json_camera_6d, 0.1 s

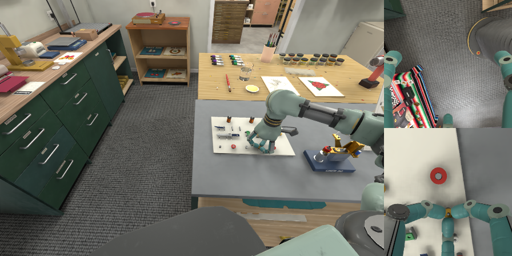R 288 83 695, 0 70 71, -70 51 -50, 10, tips 0 -13 133, 12 7 133, -11 6 133. L -518 64 174, 0 71 71, 95 -22 22, 142, tips 0 82 147, 71 -41 147, -71 -41 147. Base. Head -18 45. Camera 567, 0 -70 -71
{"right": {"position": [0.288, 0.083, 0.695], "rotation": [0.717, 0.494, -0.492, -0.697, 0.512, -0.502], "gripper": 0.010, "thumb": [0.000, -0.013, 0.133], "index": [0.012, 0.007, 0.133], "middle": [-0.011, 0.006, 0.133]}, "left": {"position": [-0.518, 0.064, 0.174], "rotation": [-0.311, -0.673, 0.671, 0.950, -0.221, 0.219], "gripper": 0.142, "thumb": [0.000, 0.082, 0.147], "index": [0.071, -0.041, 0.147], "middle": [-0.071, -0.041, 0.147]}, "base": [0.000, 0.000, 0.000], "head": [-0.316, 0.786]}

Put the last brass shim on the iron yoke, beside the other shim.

{"right": {"position": [0.288, 0.083, 0.696], "rotation": [0.717, 0.497, -0.488, -0.697, 0.507, -0.507], "gripper": 0.000, "thumb": [0.000, -0.011, 0.131], "index": [0.009, 0.005, 0.130], "middle": [-0.008, 0.005, 0.130]}, "left": {"position": [-0.519, 0.064, 0.174], "rotation": [-0.311, -0.674, 0.670, 0.950, -0.221, 0.219], "gripper": 0.142, "thumb": [0.000, 0.082, 0.147], "index": [0.071, -0.041, 0.147], "middle": [-0.071, -0.041, 0.147]}, "base": [0.000, 0.000, 0.000], "head": [-0.314, 0.786]}
